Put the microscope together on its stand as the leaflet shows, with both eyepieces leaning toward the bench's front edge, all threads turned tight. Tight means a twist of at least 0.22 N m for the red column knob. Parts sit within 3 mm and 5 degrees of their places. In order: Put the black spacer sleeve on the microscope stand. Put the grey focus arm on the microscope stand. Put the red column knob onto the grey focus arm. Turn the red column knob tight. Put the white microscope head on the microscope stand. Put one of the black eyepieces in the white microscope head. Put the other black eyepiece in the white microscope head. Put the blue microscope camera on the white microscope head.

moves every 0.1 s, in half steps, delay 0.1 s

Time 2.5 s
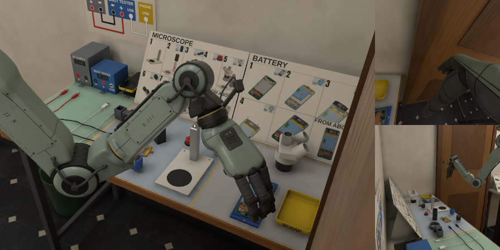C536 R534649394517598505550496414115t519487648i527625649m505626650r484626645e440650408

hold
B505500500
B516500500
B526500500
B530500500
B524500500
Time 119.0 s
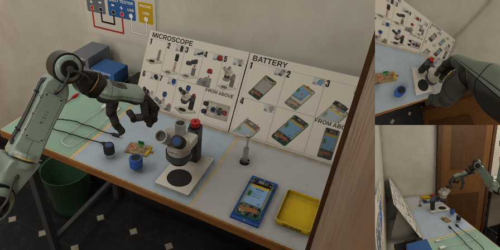C536 R465658464516599499590486541059t519517648i531595650m509595650r487548579e389660396

R468528534487468498500
R468528534486468495500
R470530532487468493500
R471528533487468493500
R471528533487468493500
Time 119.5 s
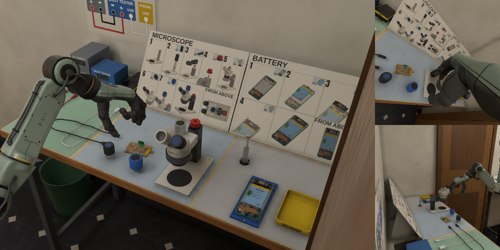C536 R457666473522597491573490568059t519517648i531595650m509595650r487548579e388660394

R470528535490468493500
R468528534490468493500
R468526531490468490500
R468528531490468490500
R467530533490468490500
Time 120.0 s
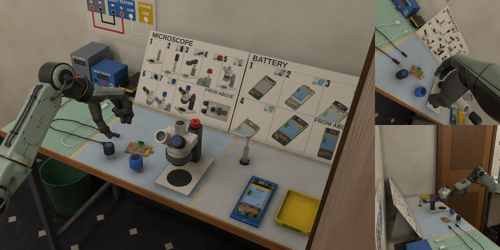C536 R449673483533594488547495588059t519517648i531595650m509595650r487548579e387660393

R465534539493468490500
R460540543494470491500
R463544538496476492500
R471546531499484494500
R483540520500492497500
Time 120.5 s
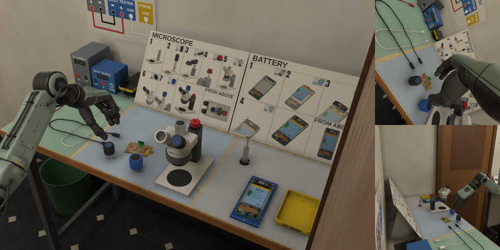C536 R439684493545589491521500598059t519517648i531595650m509595650r487548579e387660391

R493532510500496500500
R498518503
hold
hold
hold
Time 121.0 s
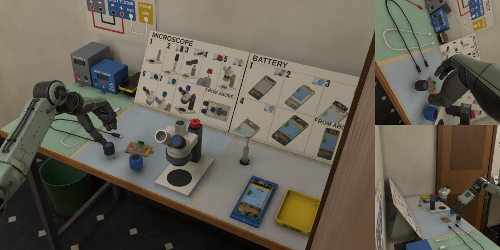C536 R437691496546588492517500599059t519517648i531595650m509595650r487548579e386660390

R498522499t500503501i500497500m500497500
R496544499t501507500m499496499r500500499
R498552499t500501500i500499500m500499500r500500501
R500548500t500503500i500498500m500498500r500500501
R500538500t500498500i500499500m500500501r500500501
